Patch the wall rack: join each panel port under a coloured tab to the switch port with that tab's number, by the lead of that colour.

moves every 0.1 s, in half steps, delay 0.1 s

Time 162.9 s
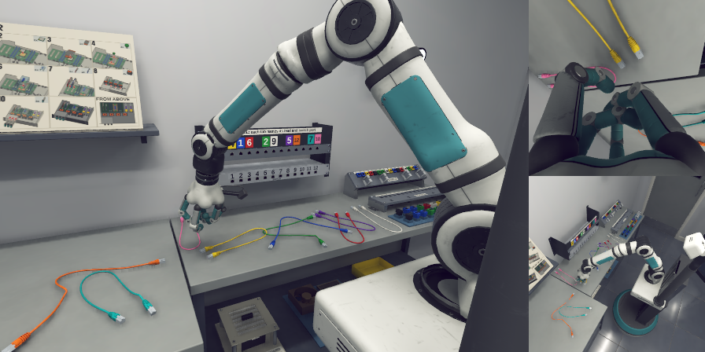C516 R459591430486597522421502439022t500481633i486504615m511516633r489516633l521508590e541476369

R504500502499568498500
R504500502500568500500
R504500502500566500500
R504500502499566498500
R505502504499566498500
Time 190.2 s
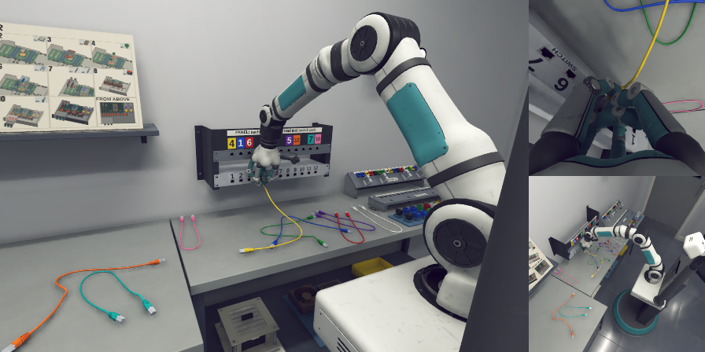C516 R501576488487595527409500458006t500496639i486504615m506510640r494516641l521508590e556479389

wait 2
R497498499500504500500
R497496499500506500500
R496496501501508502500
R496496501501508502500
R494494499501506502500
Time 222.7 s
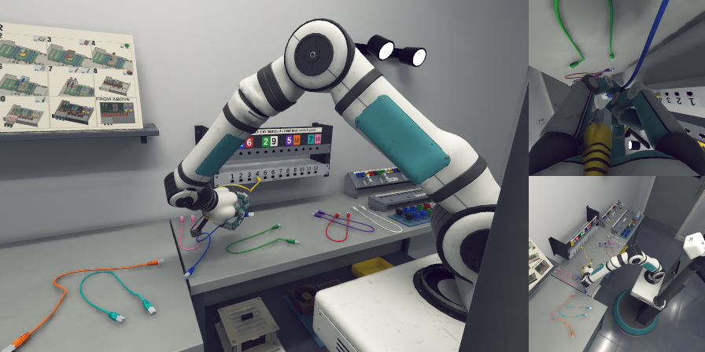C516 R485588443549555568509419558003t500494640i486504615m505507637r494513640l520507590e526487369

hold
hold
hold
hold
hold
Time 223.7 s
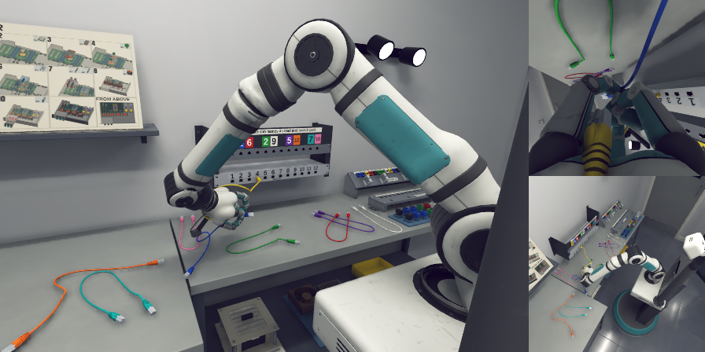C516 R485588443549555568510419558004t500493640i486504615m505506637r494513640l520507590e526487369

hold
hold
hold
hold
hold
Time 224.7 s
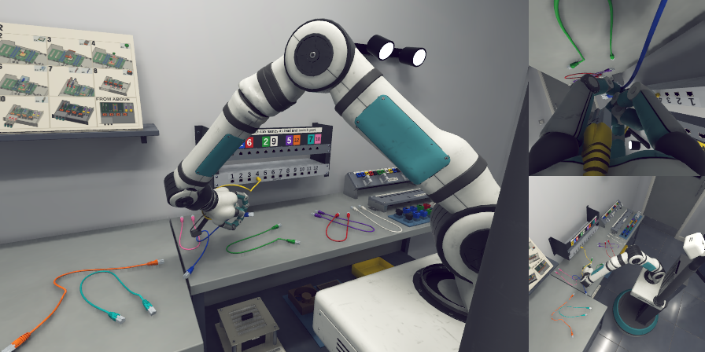C516 R485588443549555568510419558003t500494640i486504615m505507638r494513640l520507590e526487369

hold
hold
hold
hold
hold
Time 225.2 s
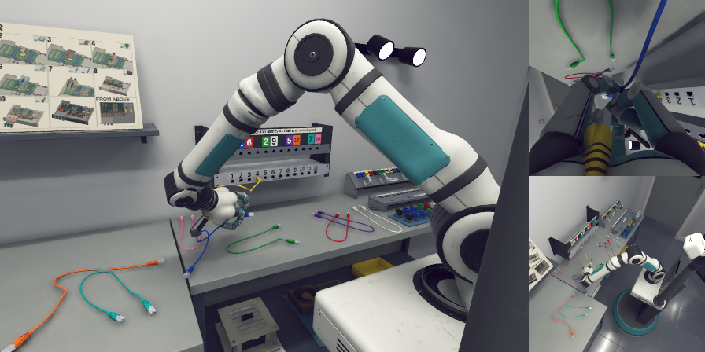C516 R485588443549555568510419558004t500493640i486504615m505506637r494513640l520507590e526487369

hold
hold
hold
hold
hold
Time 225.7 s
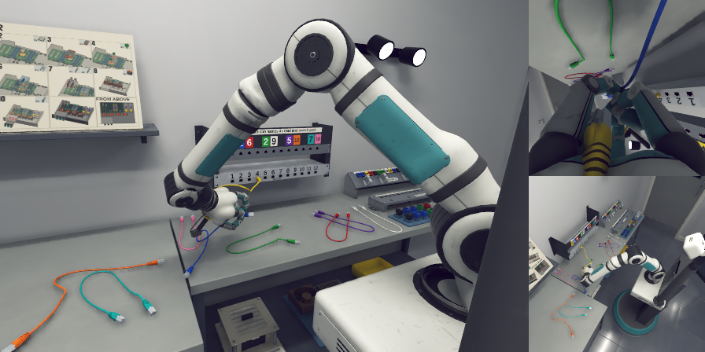C516 R485588443549555568510419558003t500494640i486504615m505507637r494513640l520507590e526487369

hold
hold
hold
R504496495490490492500
R504494492481480486500
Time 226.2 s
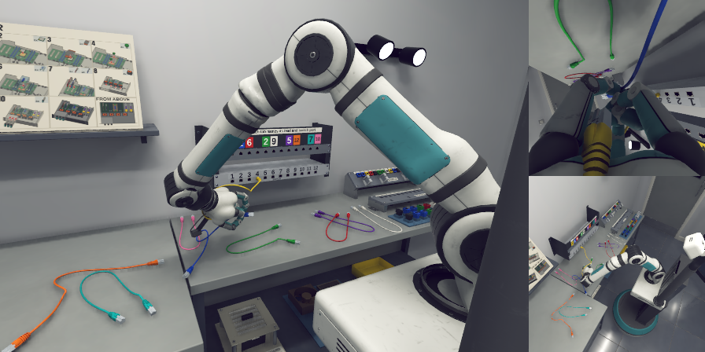C516 R485588443549555568510419558003t500494640i486504615m505507638r494513640l520507590e526487369

R506492491477476484500
R506492494478478481500
R504492492479480480500
R504494492481480479500
R504492492483480478500
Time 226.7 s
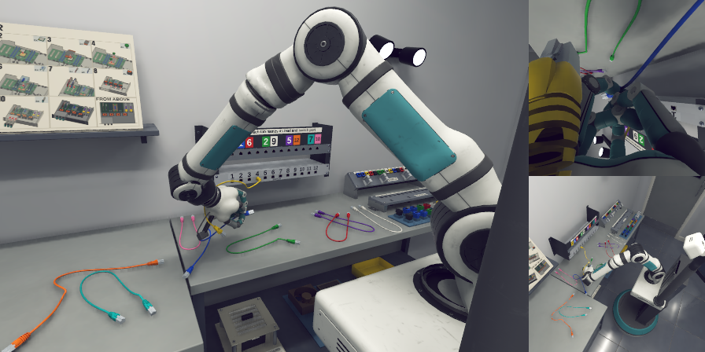C516 R486587441545560566482434573004t500493640i486504615m505506637r494513640l520507590e529484367

R504492492484480477500
R503492491486482476500
R503494491489482476500
R503494491489482476500
R504494492490484475500
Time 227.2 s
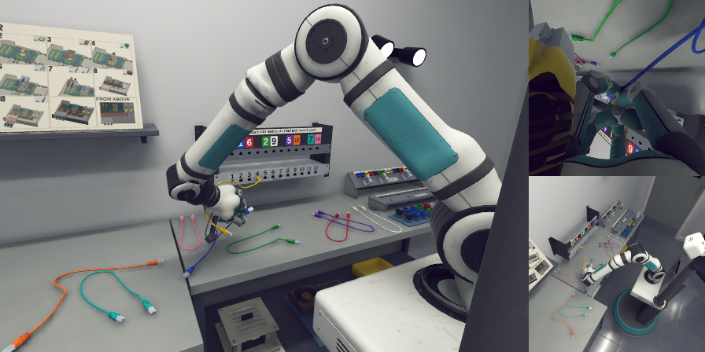C516 R486586439546559566458449575003t500493640i486504615m505507637r494513640l520507590e529483366

R504494492492484474500
R504494492495484475500
R504494495497490485500
hold
R502498499
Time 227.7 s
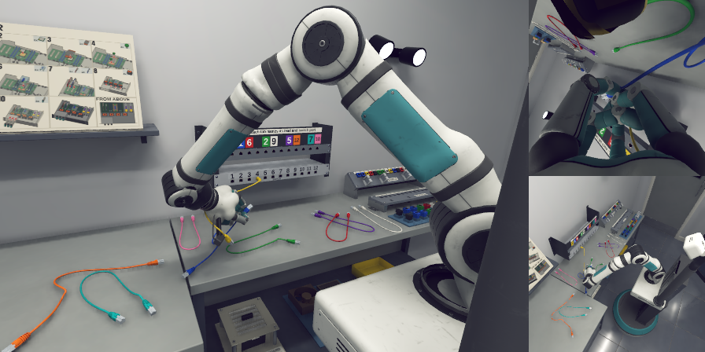C516 R487585438549553569439464571003t500494640i486504615m505507638r494513640l520507590e528484365

hold
hold
hold
R502500503494496499500
R500502507489492495500
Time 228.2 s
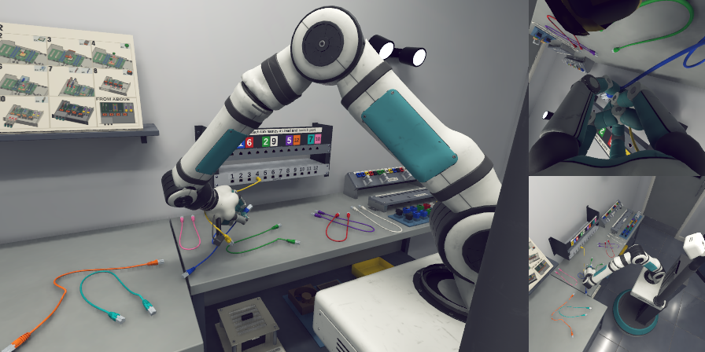C516 R487585438549554569439465571004t500493640i486504615m505506637r494513640l520507590e528484365

R498504508487490495500
R498504508487488495500
R500502507486488493500
R500504507487490492500
R498504508489490491500
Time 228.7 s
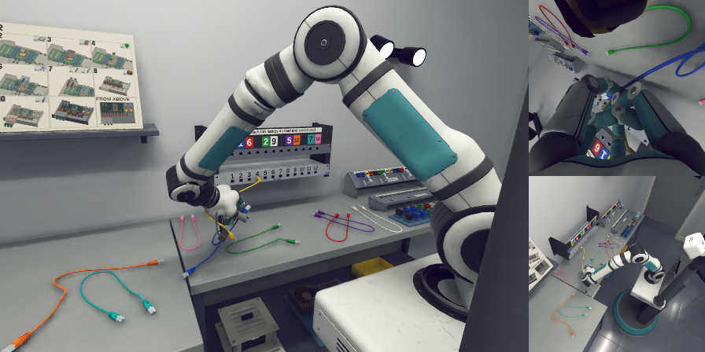C516 R486586440546559567430477568003t500494640i486504615m505507637r494513640l520507590e529483366

R498504508489490491500
R500504507489490491500
R500504507489490491500
R498504508490490490500
R498504508490490490500
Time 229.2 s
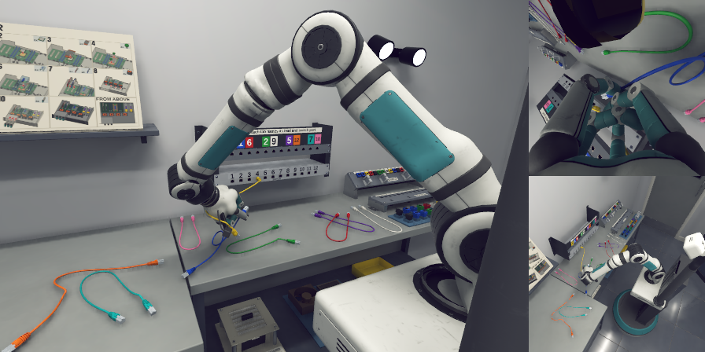C516 R485588442545561565423491563003t500494640i486504615m505507638r494513640l520507590e528485368

R500504507490490490500
R499504506492490488500
R497504507494490487500
R497504507494490487500
R498504508494490487500
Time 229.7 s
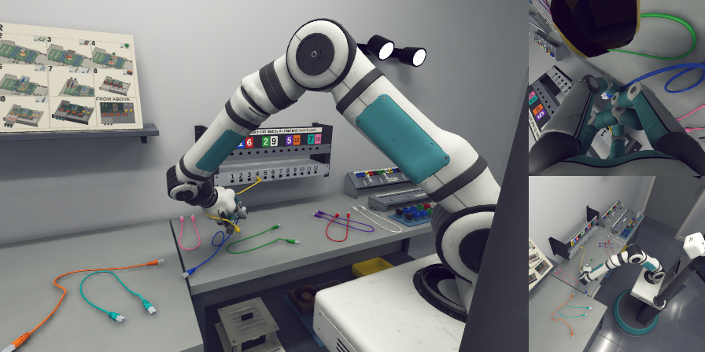C516 R484590445546561564417504555004t500493640i486504615m505506637r494513640l520507590e526487370

R498504508495490489500
R498504508497490488500
R498506508498490487500
R497506507498490487500
R499504506498490487500
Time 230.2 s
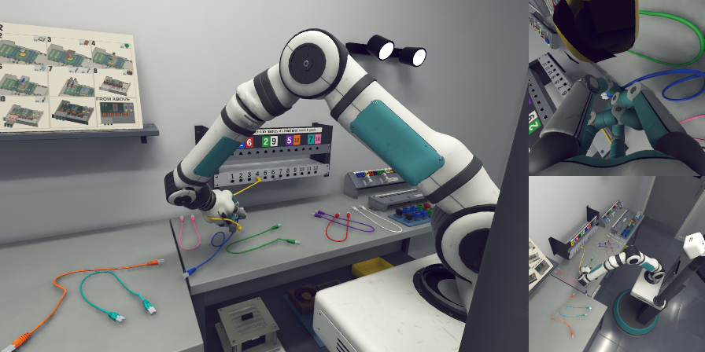C516 R482592447547558566413517547003t500494640i486504615m505507637r494513640l520507590e524490371

R502500503499494491500
R503498501
hold
hold
R502498499
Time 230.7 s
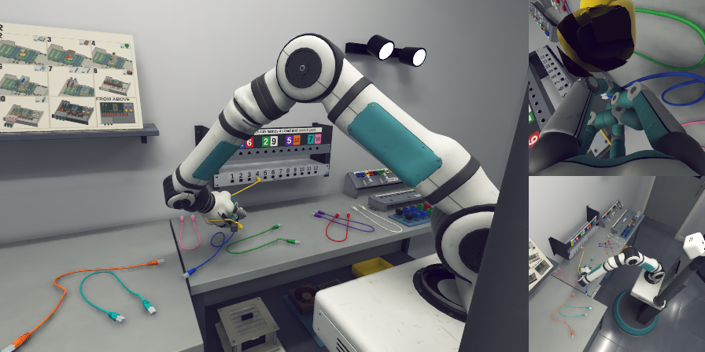C516 R482592448548556568413522544003t500494640i486504615m505507638r494513640l520507590e523491372

hold
hold
hold
hold
hold
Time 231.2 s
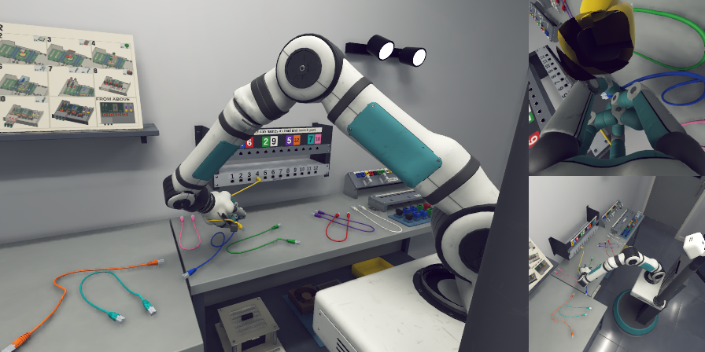C516 R482592448548556568413521544004t500493640i486504615m505506637r494513640l520507590e523491372

hold
hold
hold
R519482504502500503500
R537468509505502504500
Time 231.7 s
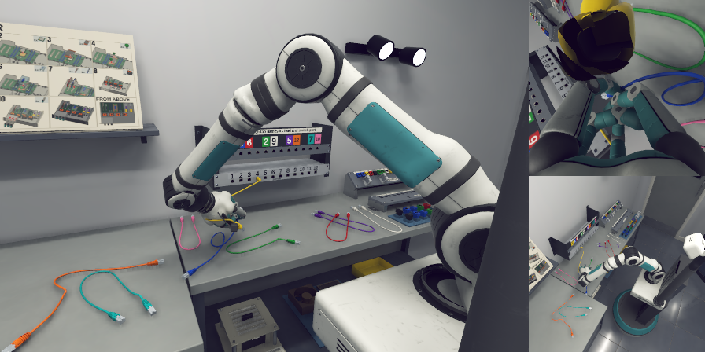C516 R482592448548556568413521544003t500494640i486504615m505507637r494513640l520507590e523491372

R546460510505502504500
R544462511505502504500
R544462511506502506500
R543462510506504506500
R537464509510508510500
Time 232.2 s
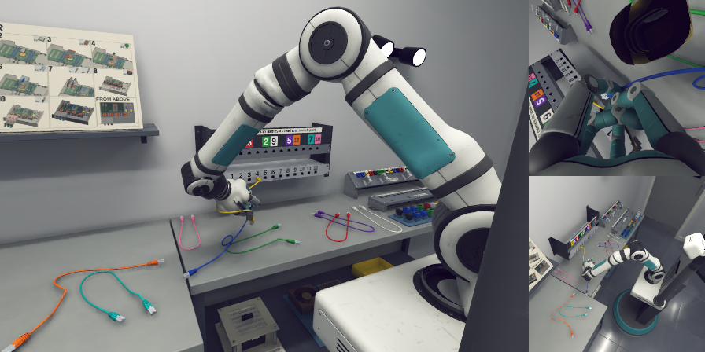C516 R493582451547555570413515547003t500494640i486504615m505507638r494513640l520507590e532483370

R531470506512512518500
R519482504515516522500
R507490500516520523500
R499496498518520524500
R498498497520518523500
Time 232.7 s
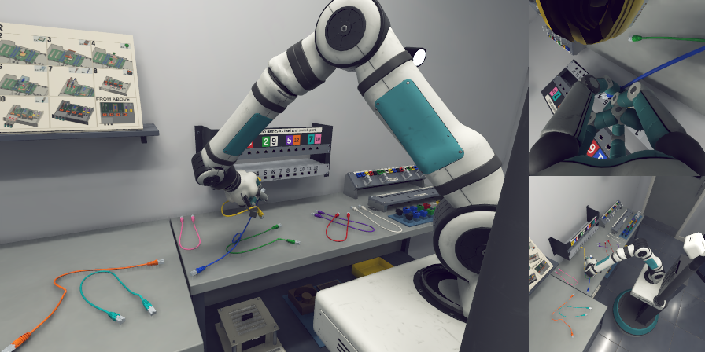C516 R498577453547554570419493559004t500493640i486504615m505506637r494513640l520507590e537478369

R498498497520518523500
R498498497518518524500
R498498497517518525500
R498498497517518525500
R498498497520518525500
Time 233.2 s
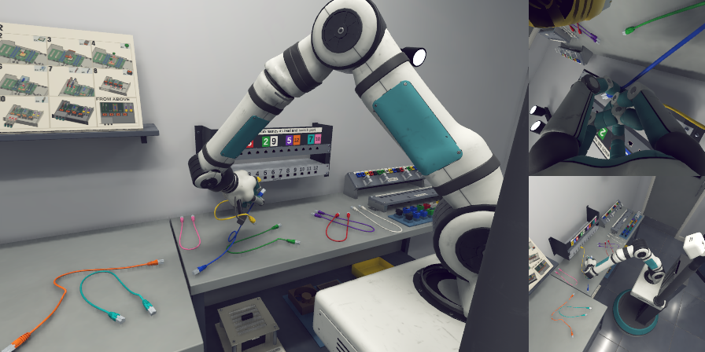C516 R497577452547552571435466568003t500494640i486504615m505507637r494513640l520507590e536479369

R497498495521520524500
R497498495521518524500
R498498497518518524500
R501498497517516525500
R499498498520516525500
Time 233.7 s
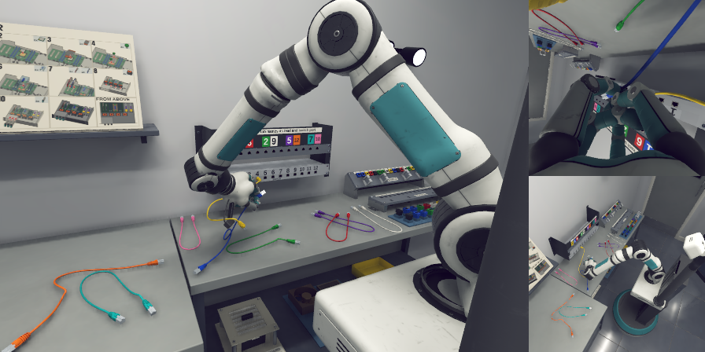C516 R495577451548550572457441569003t500494640i486504615m505507638r494513640l520507590e534480369

R498498497521518524500
R498498497520518523500
R499498498513510513500
R502498499505504504500
hold
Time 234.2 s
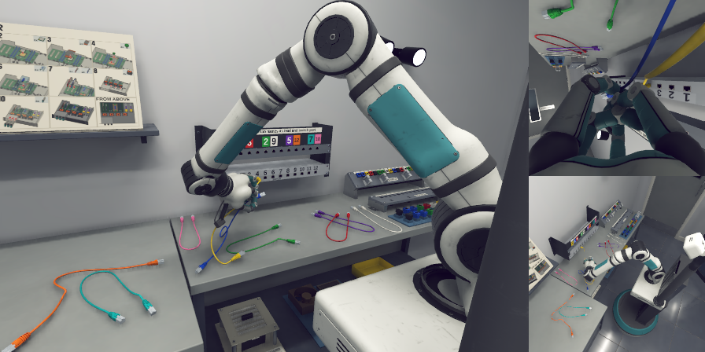C516 R494577451549547574477425562003t500493640i486504615m505506637r494513640l520507590e533481369

R503498498
hold
hold
hold
hold
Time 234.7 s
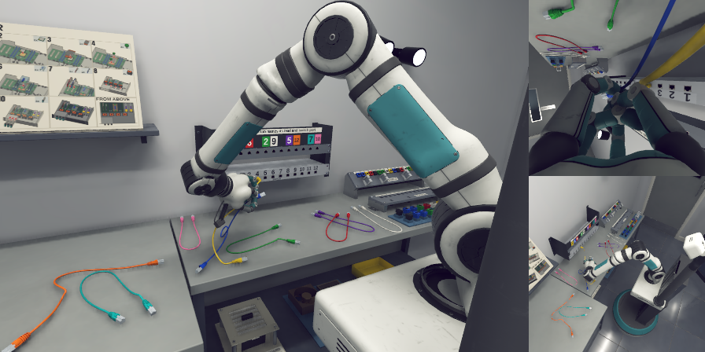C516 R495577451549547574478425563003t500494640i486504615m505507637r494513640l520507590e533481369

hold
hold
hold
hold
R502490499
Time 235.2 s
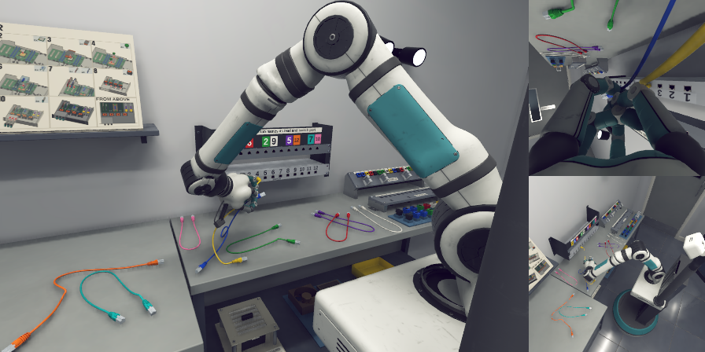C516 R494577451549547574477425563003t500494640i486504615m505507638r494513640l520507590e533481369

R502478499
R503466498499498503500
R503456498
R503440498495492503500
R502428499489486505500
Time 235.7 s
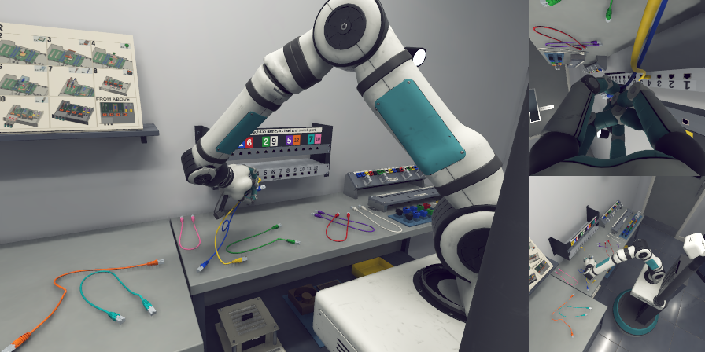C516 R494570451547548574477426563003t500493640i486504615m505506637r494513640l520507590e536478367

R502420496482480510500
R501420494477474513500
R503418493472468512500
R500418493467462512500
R497418492466456511500
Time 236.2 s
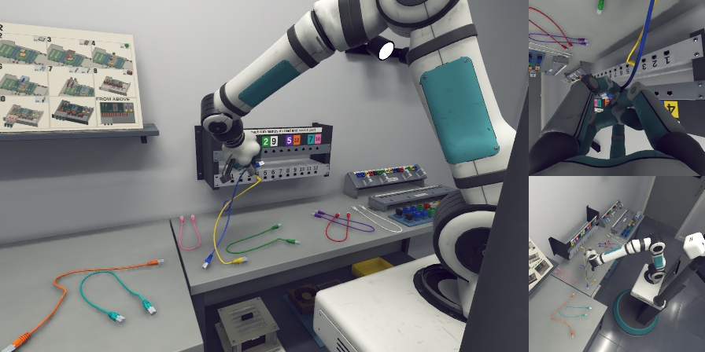C516 R493549449525566571468437570003t500494640i486504615m505507637r494513640l520507590e555466358

R496420491465452509500
R493422490468450507500
R492424488470448506500
R489426488470446506500
R490428490472448505500
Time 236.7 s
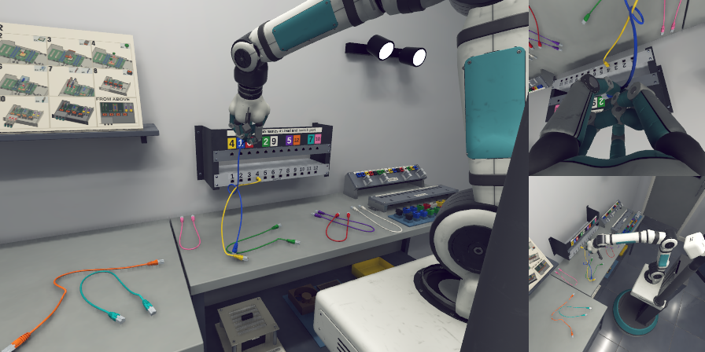C516 R490529446491586551440455566003t500494640i486504615m505507638r494513640l520507590e573461350

R490436490475454502500
R492448491479460502500
R493462493486470500500
R497472495490478500500
R501486497494488499500
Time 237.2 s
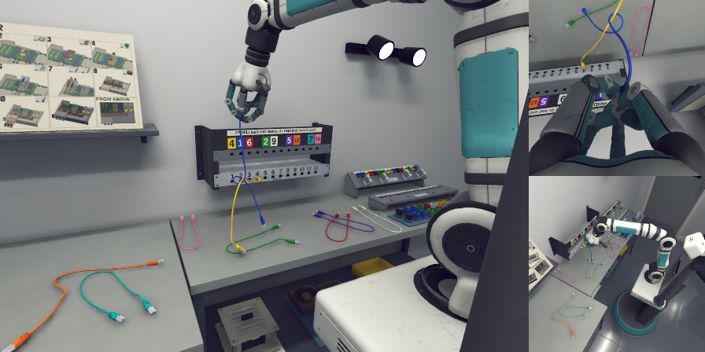C516 R487516444476593529421464549003t500493640i486504615m505506637r494513640l520507590e573462352

R504494499497496499500
hold
hold
hold
hold
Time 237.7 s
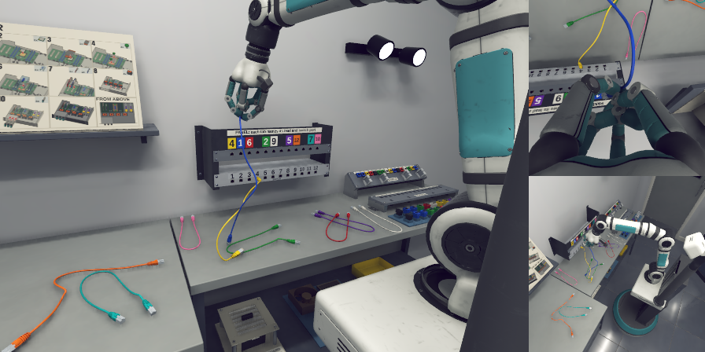C516 R487515443475593525418466546003t500494640i486504615m505506638r494513640l520507590e573462354

hold
hold
hold
hold
hold
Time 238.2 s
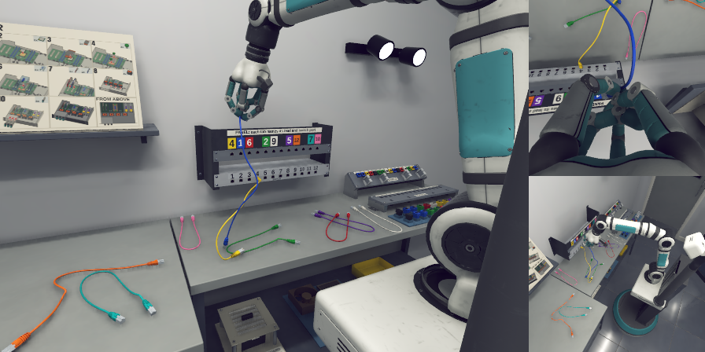C516 R487515443475593525418466546003t500494640i486504615m505507638r494513640l520507590e573462354

hold
hold
hold
hold
hold
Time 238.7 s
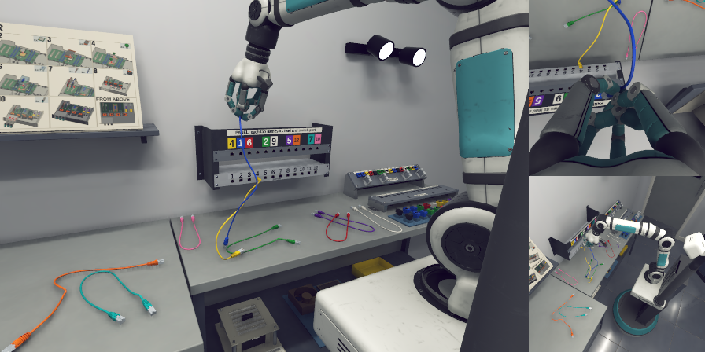C516 R487515443475593525418466546003t500493640i486504615m505506637r494513640l520507590e573462354

hold
hold
hold
hold
hold
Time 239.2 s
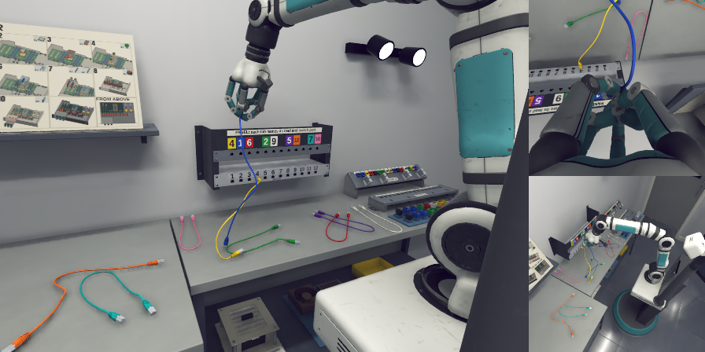C516 R487515443475593525418466546003t500494640i486504615m505506638r494513640l520507590e573462354

hold
hold
hold
hold
hold
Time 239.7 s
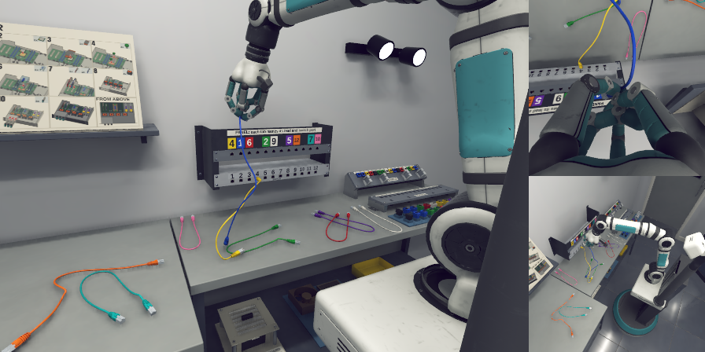C516 R487515443475593525418466546003t500494640i486504615m505507638r494513640l520507590e573462354

hold
hold
hold
hold
hold
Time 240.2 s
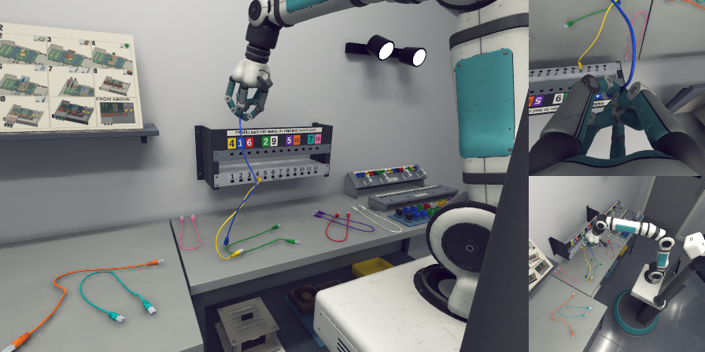C516 R487515443475593525418466546003t500493640i486504615m505506637r494513640l520507590e573462354

hold
hold
hold
hold
hold
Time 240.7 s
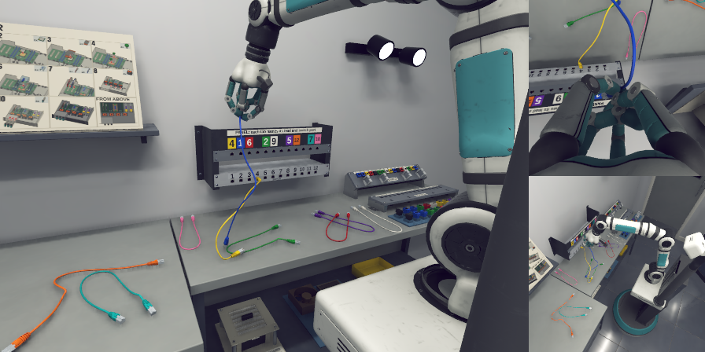C516 R487515443475593525418466546003t500494640i486504615m505506638r494513640l520507590e573462354

hold
hold
R505492497
R507484496501500502500
R510474493
